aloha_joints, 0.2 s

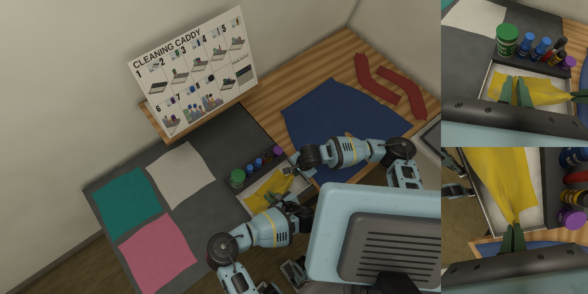R joints 95 54 -81 113 76 -88 -31, 454 -255 101, 1 0 -100, 100 0 1, 2. L joints 106 -2 -103 108 36 -99 112, 447 -79 139, 70 0 -71, 0 -100 0, 11. Torso joints 417. Base. Camera 369 233 1210, 32 -24 -92, -60 -80 0
[1.858, -0.034, -1.795, 1.886, 0.633, -1.723, 1.957, 0.10, 1.662, 0.934, -1.413, 1.976, 1.321, -1.534, -0.543, 0.02, 0.417, 0.000, 0.000, 0.000]

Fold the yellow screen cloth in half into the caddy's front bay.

[1.848, -0.043, -1.792, 1.878, 0.639, -1.726, 1.956, 0.05, 1.646, 0.963, -1.412, 2.002, 1.318, -1.517, -0.545, 0.00, 0.417, 0.000, 0.000, 0.000]
